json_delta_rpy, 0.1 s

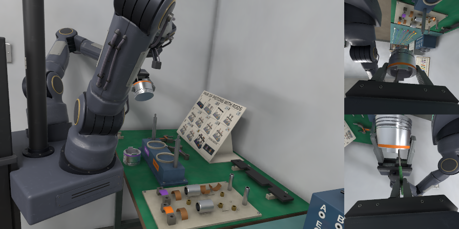R 306 -20 419, 19 81 -55, -98 16 -11, 7. L 316 -67 329, -24 -92 -31, 97 -25 0, 72. Base. Camera -284 -789 484, 71 66 -25, 70 -71 10

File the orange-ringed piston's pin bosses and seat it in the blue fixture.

{"right": {"position": {"x": -2.3, "y": -2.9, "z": -5.9}, "grip": 0.00}, "left": {"grip": 0.57}}
